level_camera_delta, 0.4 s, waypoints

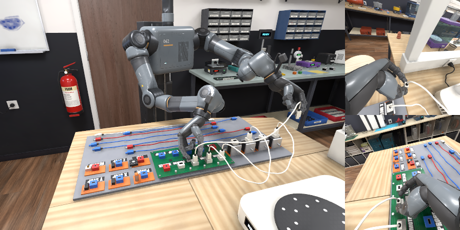R 69 396 555, 19 71 -67, -94 32 7, 10, tips 17 28 123, 25 65 125, 6 44 75, -13 40 67. L 441 274 643, -1 70 -71, -94 -25 -23, 0, tips 14 -35 123, 24 -58 124, 6 -45 63, -14 -43 56. Base. Camera 444, 0 41 91, 100 1 0

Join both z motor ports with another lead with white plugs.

R477471541507472512500t500500500i500500499m500500500r500500500 L414542531500468501499t503489497i499511496m500500500r500501500
